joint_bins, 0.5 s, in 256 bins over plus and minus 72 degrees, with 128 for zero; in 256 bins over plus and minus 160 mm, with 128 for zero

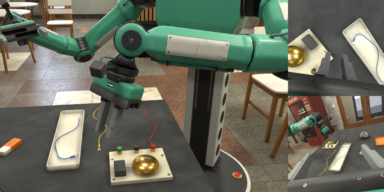R joints 13 47 12 99 121 -69 129, 581 -385 213, 46 89 -7, 88 -46 -13, 110. L joints 76 18 -75 78 -115 80 49, 725 26 77, 28 -16 -95, -16 -98 11, 24. Torso joints 567. Camera 1165 377 396, -80 -46 -39, -50 87 1

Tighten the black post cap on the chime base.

128 128 128 128 128 128 128 255 130 129 130 127 137 148 155 55 128
